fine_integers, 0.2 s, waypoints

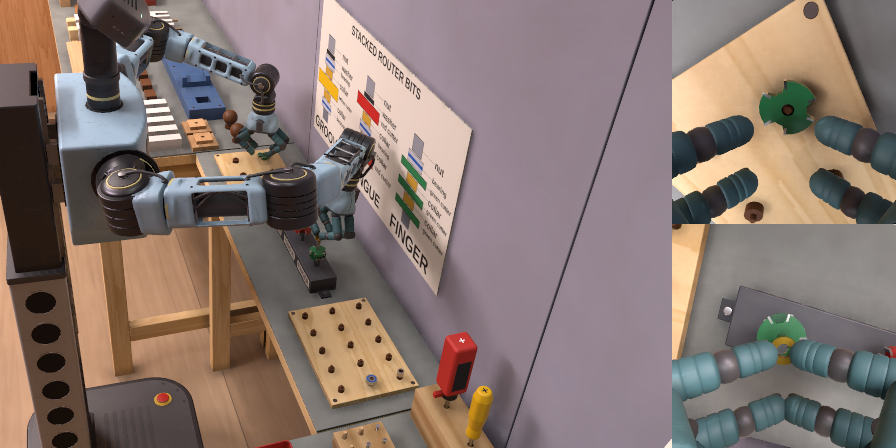R 476 -121 100, -26 -7 -96, -33 94 2, 6, tips 19 -11 109, 19 11 109, -19 6 108, -19 -6 108. L 463 374 33, 0 0 -100, 88 -47 0, 31, tips 19 24 110, 19 -24 109, -19 -23 109, -19 23 109. Base. Camera 6 -1347 1044, 31 76 -57, 94 -32 9
47643,-12069,10025,4878,-28311,440,558,1859,-1090,10875,1857,1087,10897,-1857,601,10789,-1857,-564,10800,46340,37353,3345,26889,16236,-79,3124,1857,2369,10957,1857,-2375,10908,-1857,-2343,10907,-1857,2343,10907,0,0,0

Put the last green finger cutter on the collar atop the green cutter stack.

47673,-12315,9477,3262,-28521,229,0,1861,-749,10636,1857,438,10448,-1857,134,10488,-1857,-98,10500,46340,37341,3350,26892,16237,-73,3115,1857,2389,10948,1857,-2351,10898,-1857,-2292,10830,-1857,2291,10830,5,2,0
